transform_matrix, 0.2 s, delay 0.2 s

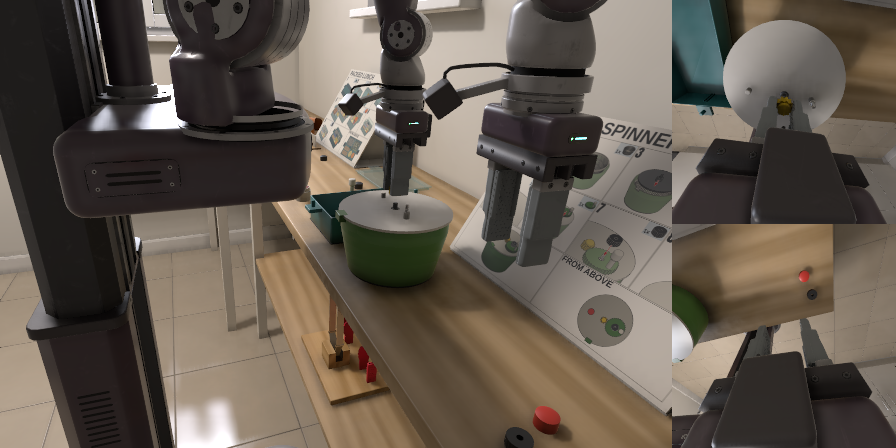R 293 -322 191, 1 0 -100, -4 -100 0, 45. L 313 -20 150, 0 0 -100, -6 -100 0, 21. Base. Camera 9 -627 364, 29 87 -39, 95 -31 2
right matrix: 0.999 -0.042 0.006 0.293 -0.042 -0.999 -0.002 -0.322 0.006 0.002 -1.000 0.191; gripper: 0.045
left matrix: 0.998 -0.057 0.005 0.313 -0.057 -0.998 -0.001 -0.020 0.005 0.001 -1.000 0.150; gripper: 0.021
base: 0.000 0.000 0.000

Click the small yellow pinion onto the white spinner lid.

right matrix: 0.999 -0.042 0.006 0.293 -0.042 -0.999 -0.003 -0.322 0.006 0.002 -1.000 0.191
left matrix: 0.993 -0.116 0.002 0.314 -0.117 -0.993 0.001 -0.020 0.002 -0.001 -1.000 0.132; gripper: 0.000
